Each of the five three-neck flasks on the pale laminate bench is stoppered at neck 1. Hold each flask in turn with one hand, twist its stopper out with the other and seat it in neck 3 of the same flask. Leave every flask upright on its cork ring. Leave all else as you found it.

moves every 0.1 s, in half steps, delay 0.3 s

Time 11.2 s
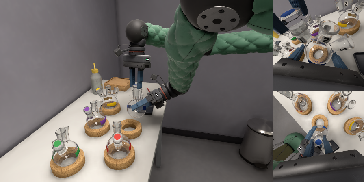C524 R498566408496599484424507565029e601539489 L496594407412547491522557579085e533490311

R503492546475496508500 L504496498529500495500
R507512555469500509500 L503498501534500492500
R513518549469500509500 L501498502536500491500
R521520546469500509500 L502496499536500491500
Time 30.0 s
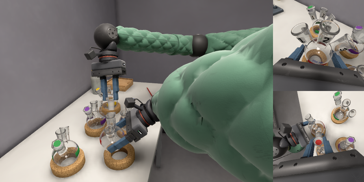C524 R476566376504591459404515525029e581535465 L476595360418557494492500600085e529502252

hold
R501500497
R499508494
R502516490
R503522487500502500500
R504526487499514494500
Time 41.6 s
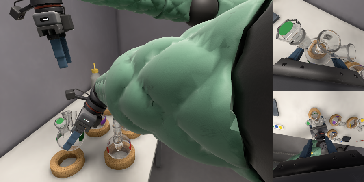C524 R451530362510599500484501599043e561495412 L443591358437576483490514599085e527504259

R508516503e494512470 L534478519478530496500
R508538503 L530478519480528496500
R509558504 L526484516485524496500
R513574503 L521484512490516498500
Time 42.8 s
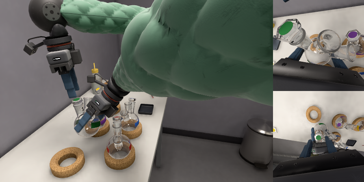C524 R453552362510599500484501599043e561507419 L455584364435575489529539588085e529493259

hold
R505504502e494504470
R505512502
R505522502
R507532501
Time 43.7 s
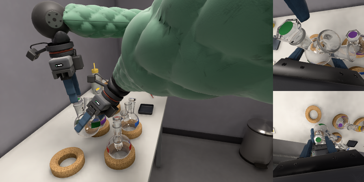C524 R453557362510599500484501599043e561509420 L455584364435575488529539588085e529493260

hold
R504496500500500500468
hold
hold
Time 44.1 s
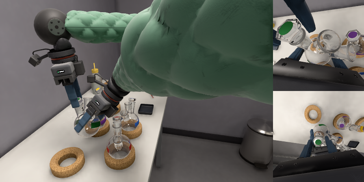C524 R453560362510599500485501599043e562510421 L455584364435575488529539588085e529493259

hold
hold
hold
R504496503500502500500
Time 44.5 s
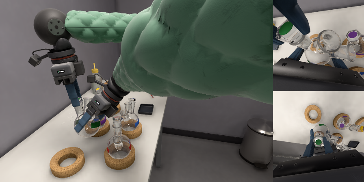C524 R453560362511599500485501599029e561510421 L455584364435575488529539588085e529493260

R504494503501516502500
R504494503503532501500
R504494503504552500500
R503494501507566501500e495502467
R503492501507560501500
R503486501505544502500
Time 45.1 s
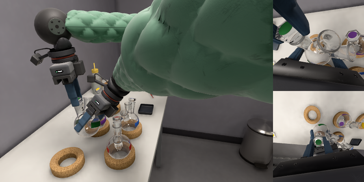C524 R453560362510599500496500600029e562510421 L455584365434575488529539587085e529493260

R503478501503532501500
R500468504503522501500
R492452511498518501500 L504496503503498501500
R485444519495516503500 L504496503508498498500
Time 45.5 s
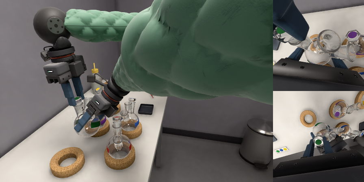C524 R453559362510599500537496593029e562509421 L455584364435575488529539587085e529493259

R480462541485512505500 L504496503517498494500
R480488559476506510500 L504496503526498489500
R497506569469502513500e516536568 L504498504532496488500e501530466
R519508560467502514500e524546593 L505496506534496487500
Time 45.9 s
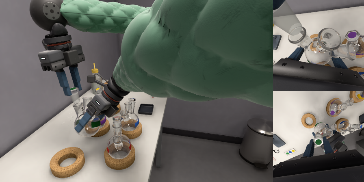C524 R451550364509600498551497586029e561506420 L455584365435575490528537589085e529494259

R545506549466504513500 L504494504532498488500
R561506537470502511500 L504494503530498489500
R555512515479500506500 L505496502522498491500
R538516499486500503500 L504496498513498496500
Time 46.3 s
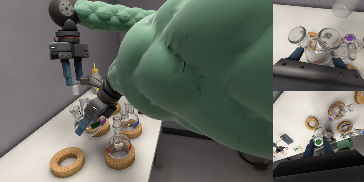C524 R449550376501598478553518583029e566511438 L456585366442581505528514595085e530497250

R519512493 L502498499
hold
hold
R504496503
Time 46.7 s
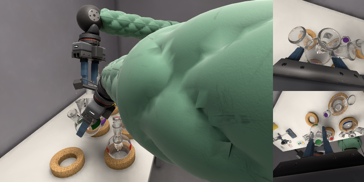C524 R459553380495592462552535578029e575521457 L456584366447583518527497596085e531502242

hold
L504494503
hold
R504496503
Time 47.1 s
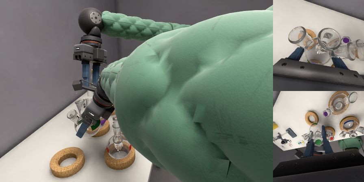C524 R460554380495592461552535578029e576522458 L456585366447583518527496596085e531502242

R504496503 L503496501
hold
hold
R501496502499500498500
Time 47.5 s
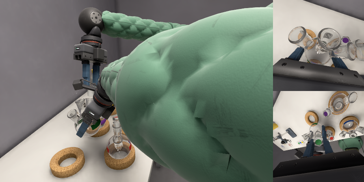C524 R460554380495592461552535578029e576522458 L456584366447583518527496596085e531502242

R497496504498500496500
R498502501498500496500
R500508496
R503516492e491510478
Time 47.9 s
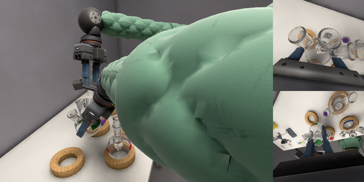C524 R460554380496592461552535578029e575522458 L456584366447583518527496596085e531502242

R502522490499498503500
R504526489499486507500
R503530487501474511500 L504496500
R501524488501466515500
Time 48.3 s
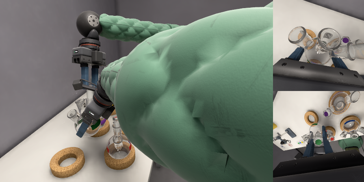C524 R459557379497592461553535577029e575523456 L456584366447583518527496596085e531502242

R502516490502464517500
R504514494502464517500
R504512496502460517500e491512478
R503508496501442524500e490510476
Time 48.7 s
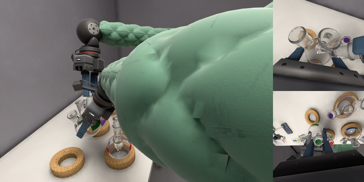C524 R459562377497592460533538586029e574526455 L456585365447583518526496596085e531502242

R504504498502428530500e490514476
R504504498503448523500
R504504498501476511500
hold
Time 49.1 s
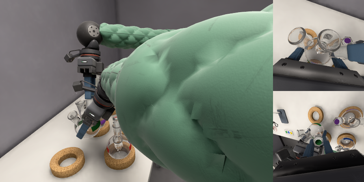C524 R459564376497592460497540592030e574527455 L456585365447583517525497597085e531502243

hold
R503498501
R503494505
R503490505
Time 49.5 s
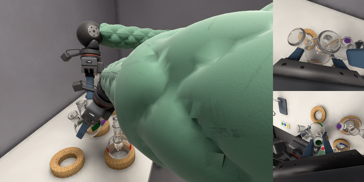C524 R459564376497592461479538590030e574528454 L456585365447583517525497597085e531502243

R503490505
hold
R502494504
hold
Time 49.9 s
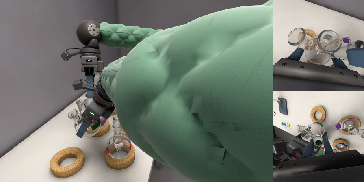C524 R459563377497592461479538590030e574528455 L456584366447583517526496597085e531502243

hold
R504494503499498503513
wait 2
R503496501500500500500
R504482507 L500498500
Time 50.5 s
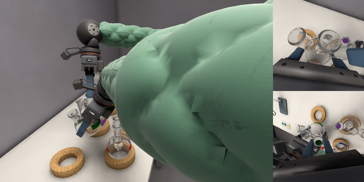C524 R459563377497592460478538590030e574527455 L456584366447583517526496597085e531502243

R505458518 L497498499
R505434529 L491502496500494500500
R505424533e495464494 L483506488499484503500
R505436527 L474514484498474505500
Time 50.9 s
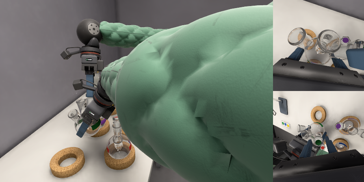C524 R459561377497592460478538590043e574527455 L456584366447583518527496596085e531502242

R504466513 L466516481497468508500
L462518479497464508500
R501498502 L464520478496462506500
L467522479496462506500e488524560
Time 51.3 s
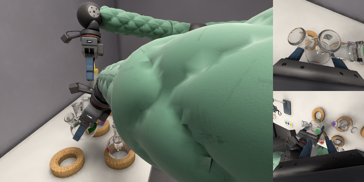C524 R460548383497592460478538590043e575520458 L452587363444582512517497599085e530504244

L470522479497462508500
L470526481497466508500
L474542484496476506500
L482546487497486504500
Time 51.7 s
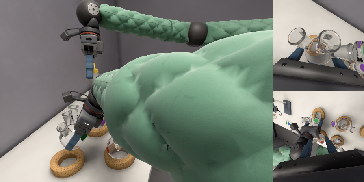C524 R459548383497592460478538590043e575520458 L444592359440580495490499599085e528507252

L493542495
L499528498
L504516500
L503504501
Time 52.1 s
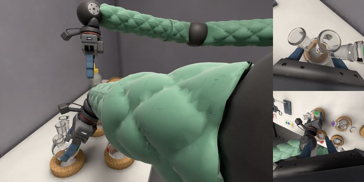C524 R459547384497592460478538590043e575520458 L438601355439577482471500596085e527513259

hold
hold
hold
hold
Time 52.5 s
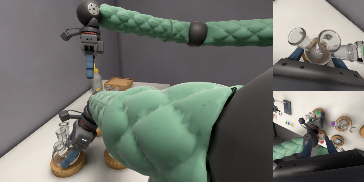C524 R459547383497592460478538590043e575520458 L437606355439577482471500596085e527515260

L503500501500500500517
hold
hold
hold
R504494503 L505494502
